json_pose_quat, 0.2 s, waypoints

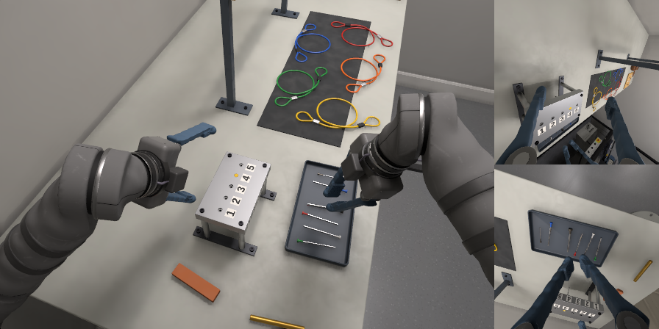R 643 -31 104, 2 26 -96, -84 -52 -16, 13. L 566 228 159, 71 1 -71, 71 1 71, 124. Camera 282 -23 650, 53 27 -80, 45 -89 0
{"right": {"position": [0.643, -0.031, 0.104], "rotation": [0.121, -0.870, 0.474, 0.056], "gripper": 0.013}, "left": {"position": [0.566, 0.228, 0.159], "rotation": [0.269, 0.648, 0.658, 0.272], "gripper": 0.124}}

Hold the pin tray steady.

{"right": {"position": [0.626, -0.055, 0.082], "rotation": [0.023, -0.774, 0.632, 0.018]}, "left": {"position": [0.566, 0.229, 0.159]}}
